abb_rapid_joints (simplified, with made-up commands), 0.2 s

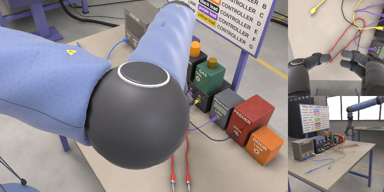R joints 85 76 -100 109 -78 -12 137, 604 -590 169, 2 -9 -100, 97 -24 4, 25, tips 0 -25 158, 15 23 160, -15 23 160. Torso joints 855. Base. Camera 93 -925 874, 53 47 -70, 66 -75 0
MoveAbsJ [84.8,75.7,-100.4,109.4,-77.7,-11.8,137.2], v10, fine, tool0;
g_MoveTo 24.8;
Set_thumb [0.0,-24.5,158.3];
Set_index [15.2,22.6,159.9];
Set_middle [-15.2,22.9,159.7];
Set_torso [854.6];
Set_base [0.0,0.0,0.0];

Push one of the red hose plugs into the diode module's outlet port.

MoveAbsJ [83.1,79.7,-101.5,109.1,-75.8,-12.1,147.8], v400, fine, tool0;
g_MoveTo 24.9;
Set_thumb [0.0,-24.6,159.0];
Set_index [15.2,22.9,159.9];
Set_middle [-15.2,23.5,159.8];
